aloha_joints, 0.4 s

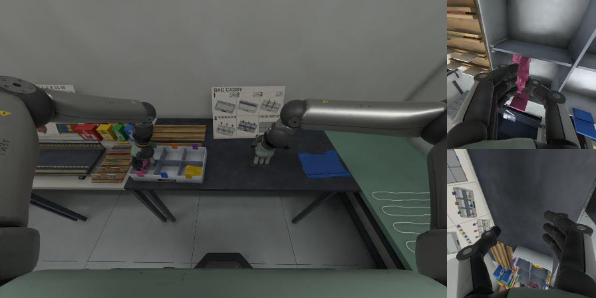R joints 98 41 -106 115 -64 -21 -21, 568 -150 904, 42 10 -90, -91 -1 -42, 75, tips 0 -47 145, 23 45 147, 0 46 147, -23 45 147. L joints 104 31 -139 80 -71 13 -136, 548 392 823, -16 31 -94, -4 -95 -31, 1, tips 0 10 145, 23 -11 146, 0 -9 146, -23 -10 146. Torso joints 706. Base. Head 0 49. Camera 134 1 1430, 66 0 -75, 0 -100 0
[1.815, 0.534, -2.429, 1.396, -1.231, 0.227, -2.367, 0.01, 0.000, 0.010, 0.145, 0.023, -0.011, 0.146, 0.000, -0.009, 0.146, -0.023, -0.010, 0.146, 1.713, 0.722, -1.856, 2.012, -1.117, -0.371, -0.365, 0.59, 0.000, -0.047, 0.145, 0.023, 0.045, 0.147, 0.000, 0.046, 0.147, -0.023, 0.045, 0.147, 0.706, 0.000, 0.000, 0.000, 0.000, 0.852]

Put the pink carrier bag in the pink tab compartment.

[1.811, 0.562, -2.409, 1.394, -1.219, 0.228, -2.389, 0.06, 0.000, 0.015, 0.145, 0.023, -0.013, 0.146, 0.000, -0.014, 0.146, -0.023, -0.013, 0.146, 1.713, 0.722, -1.856, 2.012, -1.119, -0.371, -0.363, 0.59, 0.000, -0.047, 0.145, 0.023, 0.045, 0.146, 0.000, 0.046, 0.147, -0.023, 0.045, 0.146, 0.706, 0.000, 0.000, 0.000, 0.001, 0.852]
